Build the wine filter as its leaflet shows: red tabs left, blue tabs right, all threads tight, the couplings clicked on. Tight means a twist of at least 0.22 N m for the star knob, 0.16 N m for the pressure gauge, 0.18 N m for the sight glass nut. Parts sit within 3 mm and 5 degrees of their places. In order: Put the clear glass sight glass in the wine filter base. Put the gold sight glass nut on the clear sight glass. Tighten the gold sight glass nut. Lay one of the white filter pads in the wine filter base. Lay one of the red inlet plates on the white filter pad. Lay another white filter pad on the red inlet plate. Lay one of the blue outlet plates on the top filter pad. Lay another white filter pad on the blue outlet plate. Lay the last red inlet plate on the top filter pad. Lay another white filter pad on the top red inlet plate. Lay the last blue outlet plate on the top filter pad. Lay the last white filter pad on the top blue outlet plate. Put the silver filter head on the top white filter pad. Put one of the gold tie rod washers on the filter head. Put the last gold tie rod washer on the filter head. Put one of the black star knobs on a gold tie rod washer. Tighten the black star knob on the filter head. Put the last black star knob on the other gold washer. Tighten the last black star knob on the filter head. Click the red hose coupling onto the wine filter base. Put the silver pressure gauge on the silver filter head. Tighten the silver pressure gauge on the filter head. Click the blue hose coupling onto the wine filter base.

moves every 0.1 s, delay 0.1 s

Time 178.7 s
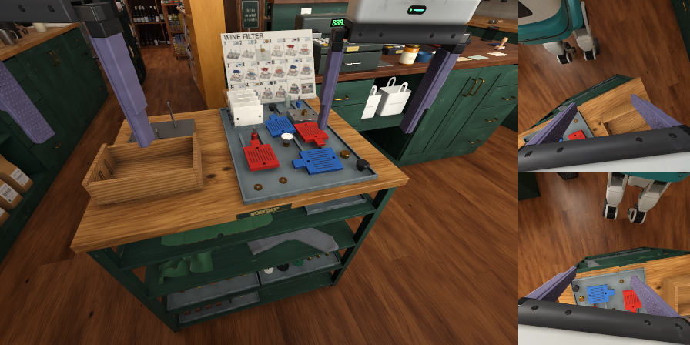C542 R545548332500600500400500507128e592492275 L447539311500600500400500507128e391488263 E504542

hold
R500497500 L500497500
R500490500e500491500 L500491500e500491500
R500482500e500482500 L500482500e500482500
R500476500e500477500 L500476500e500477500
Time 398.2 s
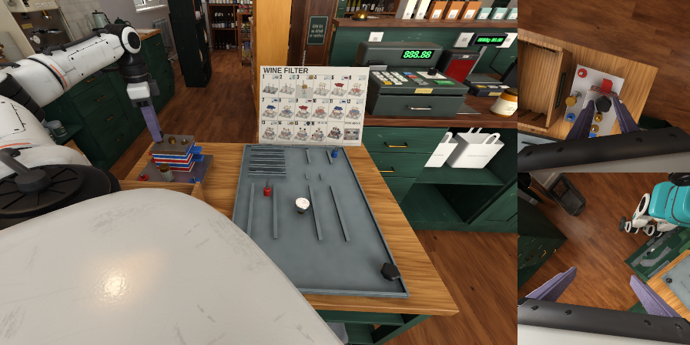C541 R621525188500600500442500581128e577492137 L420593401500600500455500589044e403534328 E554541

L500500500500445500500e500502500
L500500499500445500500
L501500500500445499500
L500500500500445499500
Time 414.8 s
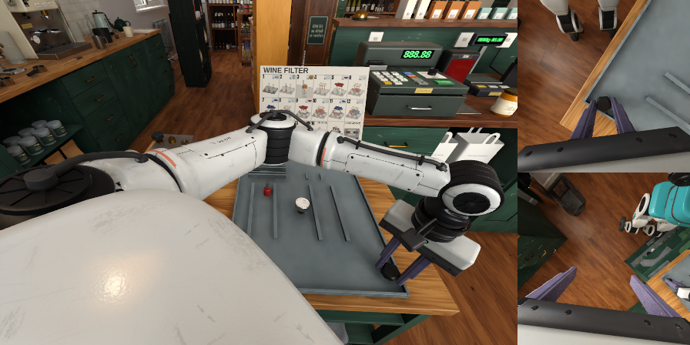C541 R621525188500600500442500581128e577492137 L573621304500600500436500577035e506555338 E554541

L471473521500481500500
L459482528500473501500e460490524
L453486533499468500500
L451488535499467501500
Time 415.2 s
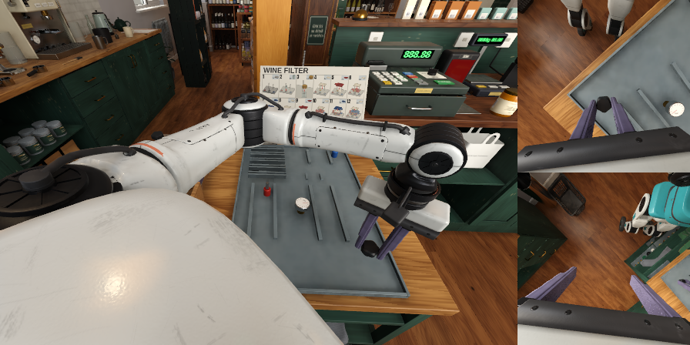C542 R621525188500600500442500581128e577492137 L559610314501600501415500553035e494551346 E554541

L450490535499466501500
L450490535500466501500
L450489535500466501500
L450489535500466501500
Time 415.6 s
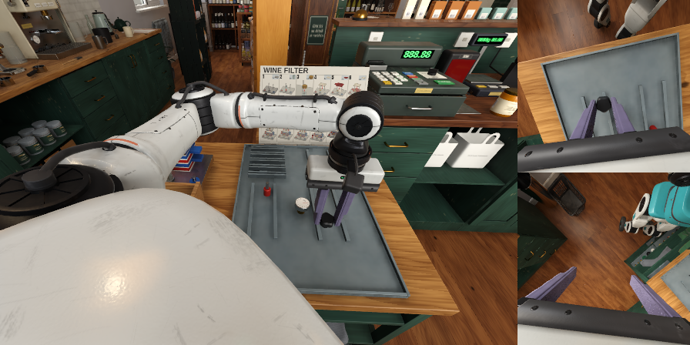C542 R621525188500600500442500581128e577492137 L538605330501600500400501504035e470548353 E554541

L450489535500467501500
L450489535500467501500
L450489535500466501500
L451489534500466501500
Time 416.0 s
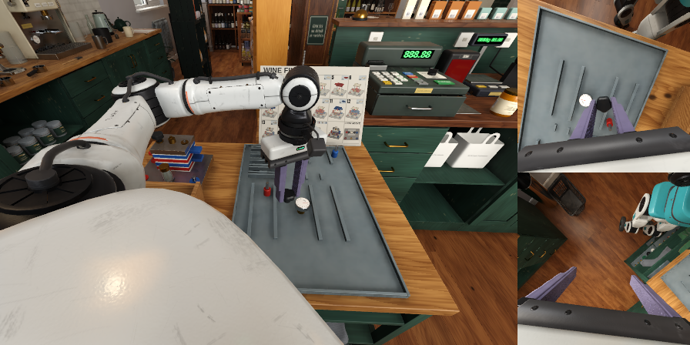C542 R621525188500600500442500581128e577492137 L516601345501600500411501455035e445544352 E554541

L451489535500467501500
L451489535500467501500
L451489535500467500500
L451489535500467500500
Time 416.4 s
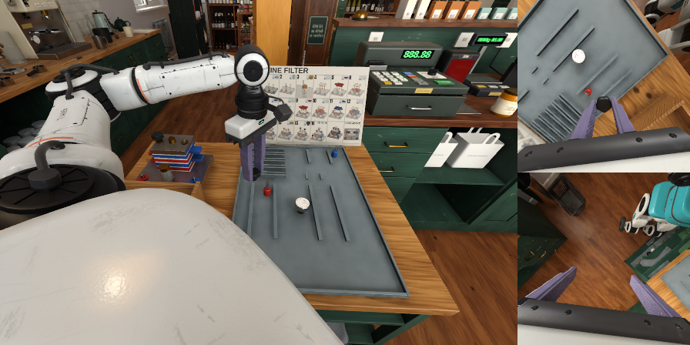C542 R621525188500600500442500581128e577492137 L495596360500600500444500417035e424539345 E554541

L451489535500467501500
L451489535501467501500
L450489535501467501500e482497486
L450489535501467501500e486500488
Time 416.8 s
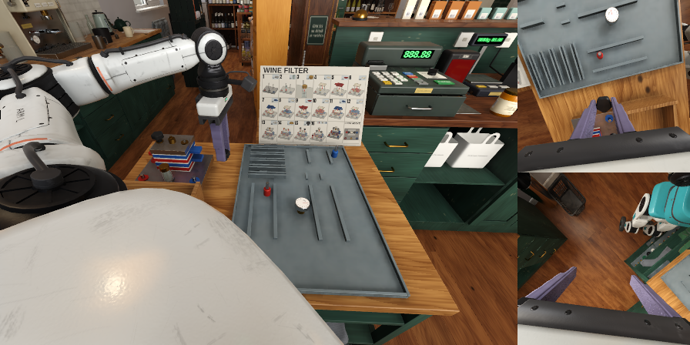C542 R621525188500600500442500581128e577492137 L473591376500600500492500400035e412535336 E554541

L451489535501466500500
L451490534500467501500
L455491532500470501500
L460494529501473501500
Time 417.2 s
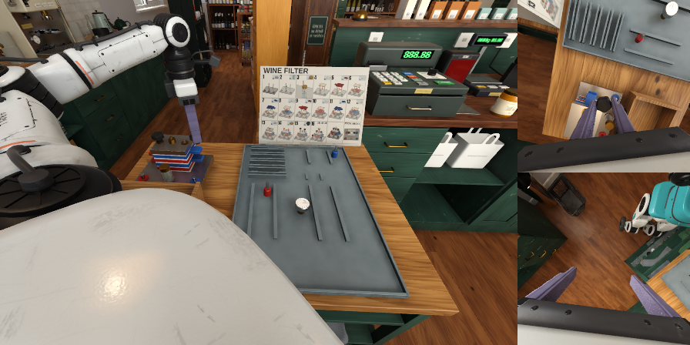C541 R621525188500600500442500581128e577492137 L452586391501600499541499409035e407534332 E554541

L471501521501480501500
L482507513501488501500
L492506507501495501500
hold
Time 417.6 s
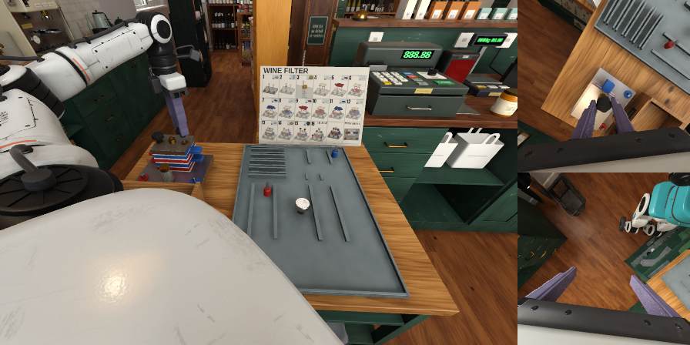C542 R621525188500600500442500581128e577492137 L441587398500600500563500423035e408534333 E554541

hold
hold
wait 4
L500503500
L501506500
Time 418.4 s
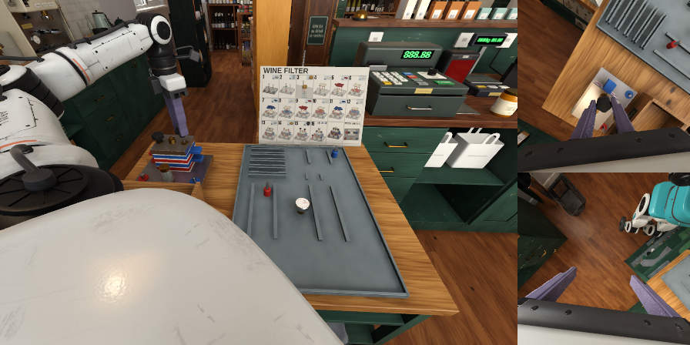C541 R621525188500600500442500581128e577492137 L440587399500600500563500423035e408534333 E554541

L501507500
L500507500
L500506500
L500505500
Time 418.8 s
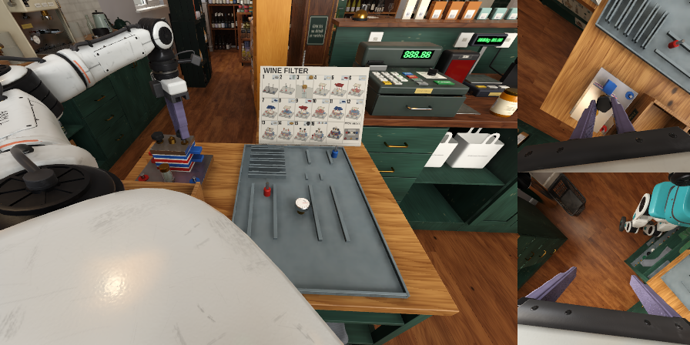C542 R621525188500600500442500581128e577492137 L441590399500600500563500423035e407534332 E554541

L500505500
L500505500
hold
hold
